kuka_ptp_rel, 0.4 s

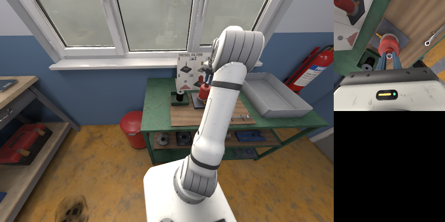R joints 30 28 84 0 68 31, 559 -293 196, 0 0 -100, -87 -49 0, 16. Torso joints 432. Camera -1 132 640, 63 -16 -76, -24 -97 0

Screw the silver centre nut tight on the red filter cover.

PTP_REL {A1 -0.13, A2 -0.18, A3 0.32, A4 -0.29, A5 -0.45, A6 50.46}
GRIP(11.6)
